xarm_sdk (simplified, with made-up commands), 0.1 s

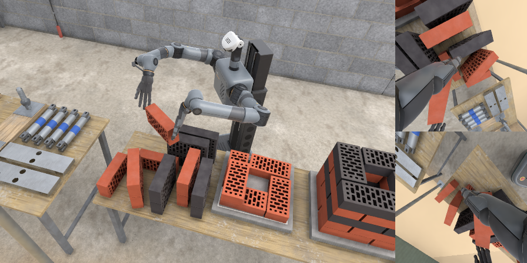R 672 151 463, 43 90 -10, -2 -10 -99, 28, tips 58 103 74, 33 142 97, 6 153 101, -22 148 92. L 581 381 457, 93 -26 -27, 23 -18 96, 28, tips 58 -103 74, 33 -143 97, 6 -153 101, -23 -150 89. Base. Camera 727 1388 1455, -22 -66 -72, -96 27 5
right.set_servo_cartesian([672.1, 150.8, 463.2, -95.7, -1.7, -25.2])
right.set_gripper_position(251)
right.move_thumb(58.1, 103.0, 73.6)
right.move_index(33.3, 142.4, 96.6)
right.move_middle(5.6, 153.2, 101.2)
right.move_ring(-22.4, 148.4, 91.5)
left.set_servo_cartesian([580.8, 381.5, 457.5, 106.0, -5.9, 72.7])
left.set_gripper_position(251)
left.move_thumb(57.9, -103.1, 74.2)
left.move_index(33.3, -142.7, 96.7)
left.move_middle(5.6, -153.2, 101.3)
left.move_ring(-22.6, -150.4, 88.6)
base.move(0.0, 0.0, 0.0)

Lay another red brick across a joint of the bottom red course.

right.set_servo_cartesian([661.4, 167.8, 475.4, -91.7, 3.7, -27.3])
right.set_gripper_position(249)
right.move_thumb(58.2, 102.9, 73.6)
right.move_index(33.2, 142.6, 96.5)
right.move_middle(5.6, 152.9, 101.6)
right.move_ring(-18.5, 116.9, 117.5)
left.set_servo_cartesian([584.2, 368.7, 469.0, 102.3, -0.8, 76.1])
left.set_gripper_position(247)
left.move_thumb(58.3, -102.9, 73.6)
left.move_index(33.4, -142.4, 96.7)
left.move_middle(5.6, -152.4, 101.3)
left.move_ring(-18.6, -119.4, 116.6)
base.move(-63.5, 0.5, -1.0)
